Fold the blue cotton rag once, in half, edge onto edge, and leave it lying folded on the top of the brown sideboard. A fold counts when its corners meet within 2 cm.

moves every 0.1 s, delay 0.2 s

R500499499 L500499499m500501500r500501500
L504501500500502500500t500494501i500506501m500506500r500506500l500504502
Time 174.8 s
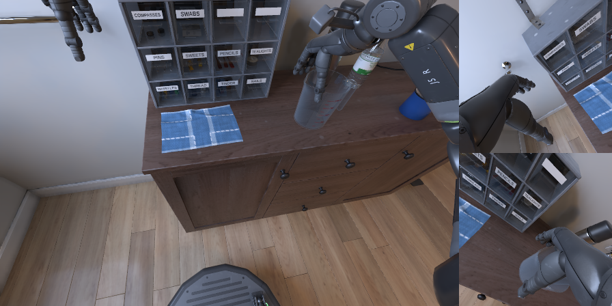C554 R549574354500600500481500598096t515488623i521606624m504606625r487607622l472604602e610565291 L432548344500600500518500402096t515512623i521394624m504394625r487393622l472396602e389538271

L511503501500506500500t500489501i500511501m500512500r500512500l500509504
L520507503500511500500t500488501i500512501m500512500r500512500
L527511504500515500500t500487500i500512500m500512500r500512500l500504502
L531513505500517500500t500488500i500511500m500512500r500512500l501505503
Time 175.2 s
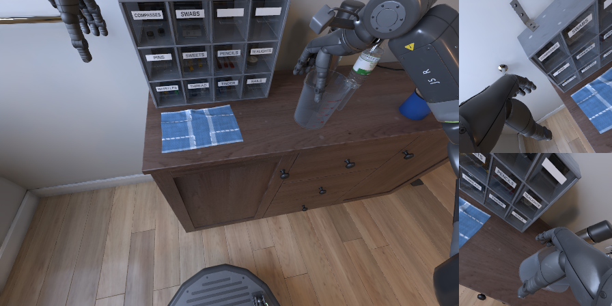C554 R550574354500600500481500598096t515488623i521606624m504606625r487607622l472604602e610565291 L435549345500600500512500401085t515504624i521404626m504403625r488403622l472402605e389539272

L533514506501518500500t500488500i500511500m500512500r500512500l501510503
L532515506501517499500t500488500i500511500m500512500r500512500l500515502
L532515505500517499500t500489500i500512500m500512500r500512500l500515501
L531515505500518500500t500491500i500511500m500511500r500511500l500512500
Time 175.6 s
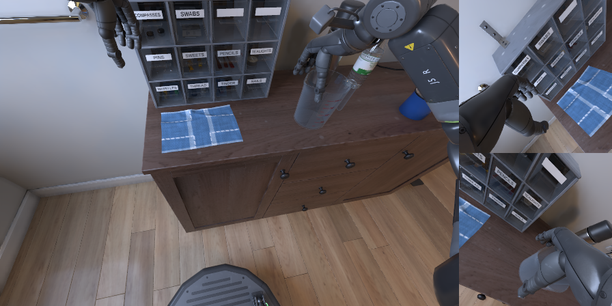C554 R550574354500600500481500598096t515488623i521606624m504606625r487607622l472604602e610565291 L449555348499600500487500401056t515489624i521418626m504418625r488418622l473412609e394543276

L530516505500518500500t500492500i500506500m500505500r500505500l500505500e513508510
L530517505500517499500t500498500i500504500m500504500r500503500l500505500
L530518505500517499500t500497500m500502500
L529519505500517500500t500495499i500505499m500503499
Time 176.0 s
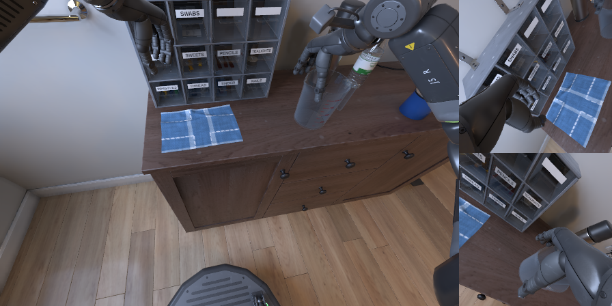C554 R550574354500600500481500598096t515488623i521606624m504606625r487607622l472604602e610565291 L463562350500600500461500408033t515477625i521430626m504429625r488429622l472426609e399547281

L528520505501517500500t500498500i500500499m500501500
L528520504501518499500i500499500m500499500
L527521504500518499500m500499500
L526522504500517500500
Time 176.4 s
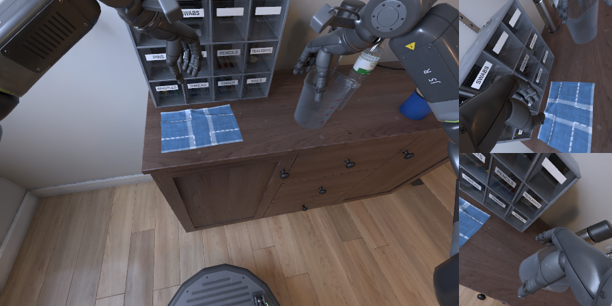C554 R550573354500600500481500598096t515488623i521606624m504606625r487607622l472604602e610565291 L478573353500600500435500424028t515475624i521432625m504432625r488430622l472429609e409554286

L526524504500517500500
L524525504501517500500
L523526504501517500500
L522527503500518500500
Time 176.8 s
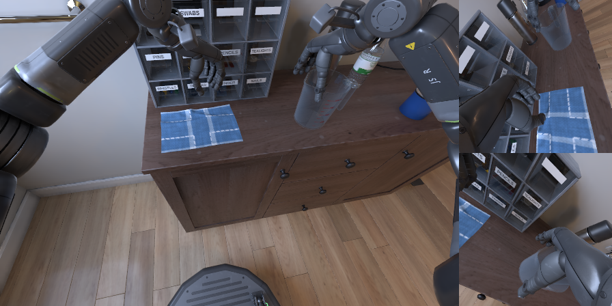C554 R549573354500600500481500598096t515488623i521606624m504606625r487607622l472604602e610565291 L489583356500600500418500443029t515475624i521431625m504431625r488430622l472429609e418560290

L520528503500518499500
L517526502500516499500
L513522501501513500500
L509517500501510500500e517502502
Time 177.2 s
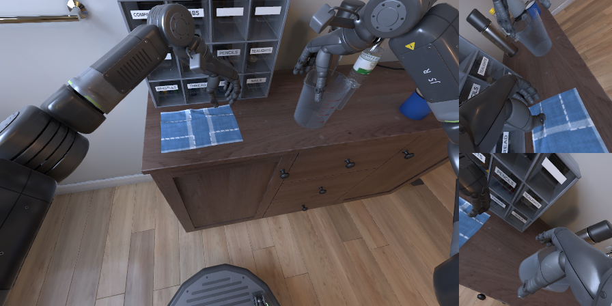C554 R549573354500600500481500598096t515488623i521606624m504606625r487607622l472604602e610565291 L497594357500600499407500464029t515475624i521431625m504431625r488430622l472429609e427564292

L506513500500508500500e512498501
L503507500500505500500e509497501
hold
hold
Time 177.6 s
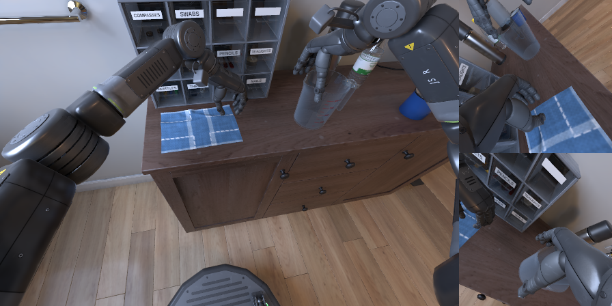C554 R549574354500600500481500598096t515488623i521606624m504606625r487607622l472604602e610565291 L501602358500600500403500478029t515475624i521431625m504431625r488430622l472429609e434566293

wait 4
L499498498
hold
hold
L499500499
L498507498
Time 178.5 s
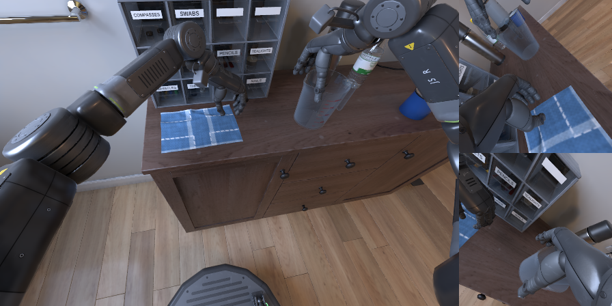C554 R549574354500600500481500598096t515488623i521606624m504606625r487607622l472604602e610565291 L501602358500600500402500478029t515475624i521431625m504431625r488430622l472429609e434566293

L498515497501500499500
L498518498
L499517498500500499500
L500514498500500499500
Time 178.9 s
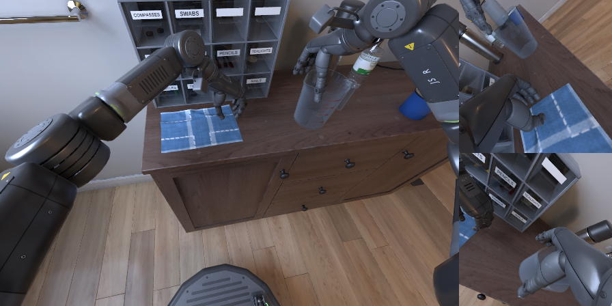C554 R549574354500600500481500598096t515488623i521606624m504606625r487607622l472604602e610565291 L501608358501600500402501478029t515475624i521431625m504431625r488430622l472429609e433569292

L500509498
L499505499
R499499499
hold
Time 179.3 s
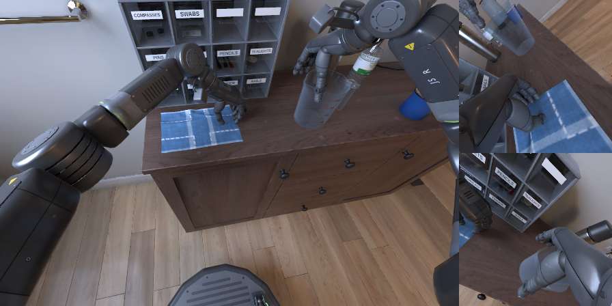C554 R549574354500600500481500598096t515488623i521606624m504606625r487607622l472604602e610565292 L501611358501600500402502478029t515475624i521431625m504431625r488430622l472429609e433572292

hold
L497503499t500495500i500505500m500504500r500505500l500505500
L496502498
L495501498t500495500i500505500m500504500r500505500l500505500
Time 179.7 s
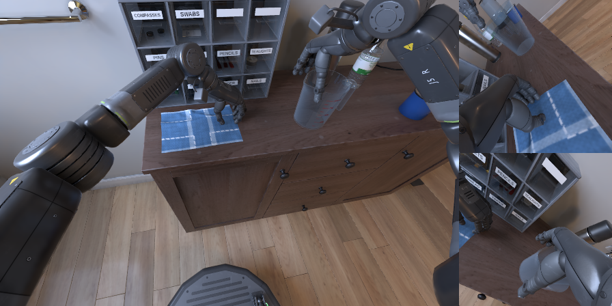C554 R549574354500600500481500598096t515488623i521606624m504606625r487607622l472604602e610565292 L501611358501600500402501478029t515475624i521432625m504431625r488431622l472429609e434572292

L495501498t500495500i500505500m500504500r500505500l500505500
L496501498t500496500i500505500m500504500r500505500l500505500
L496501498t500496500i500506500m500504500r500505500l500505500
L496501498t500495500i500506500m500504500r500505500l500506500
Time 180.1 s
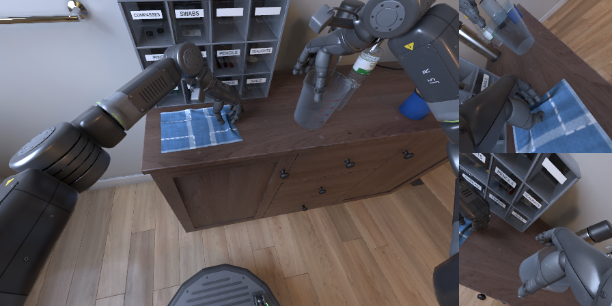C554 R549574354500600500481500598096t515488623i521606624m504606625r487607622l472604602e610565291 L500611358502600500402502478017t515469624i521438626m504437625r488438622l472436609e432572292

L496501498t500495500i500506500m500504500r500505500l500506500
L496501498t500495500i500506500m500504500r500505500l500506500
L495501498t500495500i500506500m500504501r500505500l500506500
L495501498t500495500i500507499m500504500r500506500l501506500
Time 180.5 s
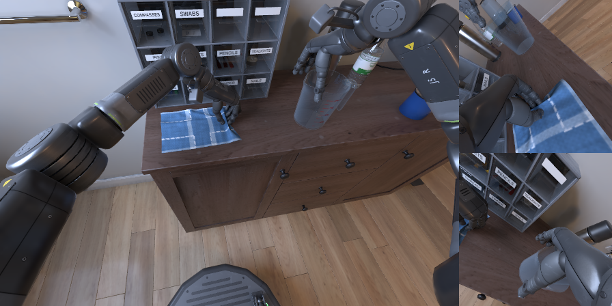C554 R549574354500600500481500598096t515488623i521606624m504606625r487607622l472604602e610565291 L499611357502600500402502478005t515464625i521445626m504443625r488445622l472444609e431572291

L495500498t500495500i500507498m500505500r500506500l501505500
L496498498t500493499i500506498m500506499r500505500
L497495498t500497499i500503499m500505500
L496490498m500505500
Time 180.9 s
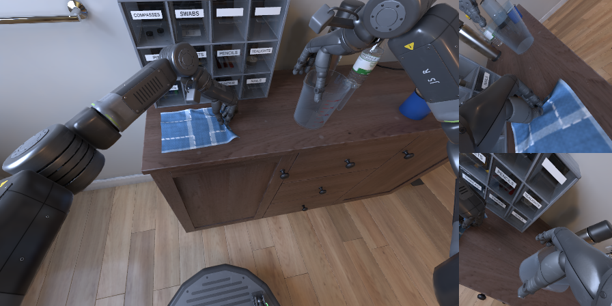C554 R549574354500600500481500598096t515488623i521606624m504606625r487607622l472604602e610565291 L497611357502600500402502478000t515462625i521449626m504447626r487451622l473450610e430573291

L494485498t501490497i499506498m500501499
L491483497t501482495i499509497m500502498
L488482496t502477491i498512495m500503497
L485484495t502478492
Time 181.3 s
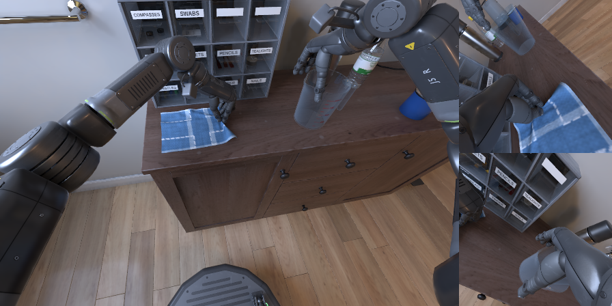C554 R549573354500600500481500598096t515488623i521606624m504606625r487607622l472604602e610565291 L496607356501600500402501478000t515462625i522449626m504451625r487453622l473451610e428571291

L482486495500500501500e488492499
L481489495e487492498
L481491495
L482494495
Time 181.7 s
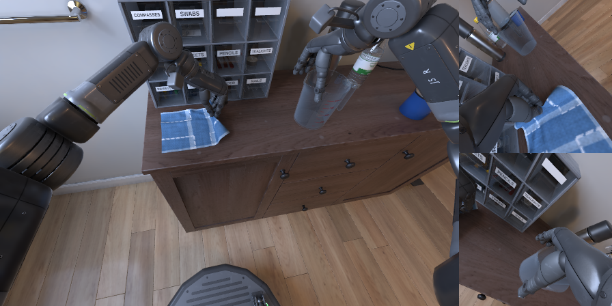C554 R549574354500600500481500598096t515488623i521606624m504606625r487607622l472604602e610565291 L489601355500600500402501478000t514460625i520448626m504450625r488453622l473451609e423568290

L485496496499500500500
L491497497
hold
hold
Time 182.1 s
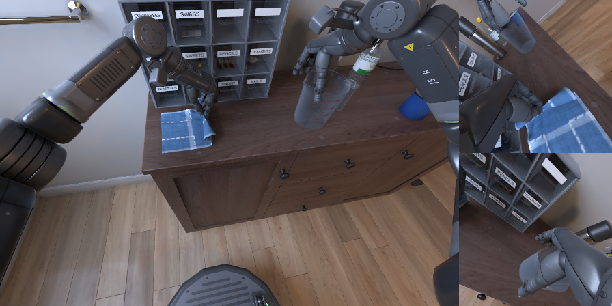C554 R549574354500600500481500598096t515488623i521606624m504606625r487607622l472604602e610565291 L482599354500600500402500478000t514460625i520448626m504450625r488453622l473451609e417568289

hold
hold
hold
hold
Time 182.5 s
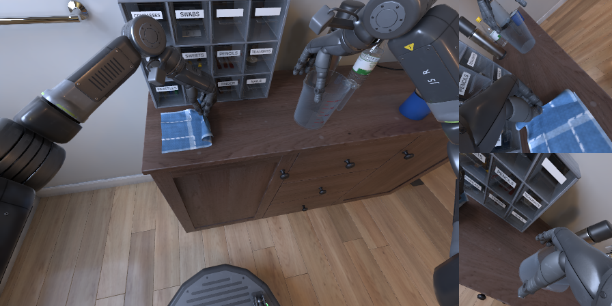C554 R549574354500600500481500598096t515488623i521606624m504606625r487607622l472604602e610565291 L482599354500600500402500478000t514460625i520448626m504450625r488453622l473451609e417567289

hold
hold
hold
hold
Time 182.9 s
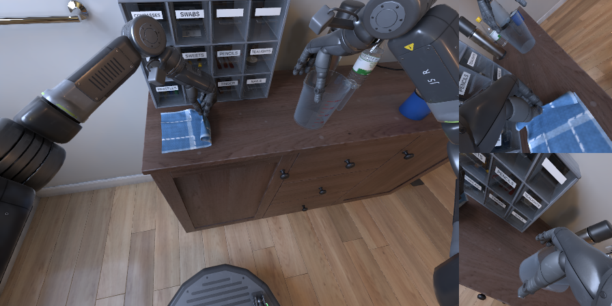C554 R549574354500600500481500598096t515488623i521606624m504606625r487607622l472604602e610565291 L482599354500600500402500478000t514460625i520448626m504450625r488453622l473451609e417567289

hold
hold
L491499497501500498500
L483499495501500496500
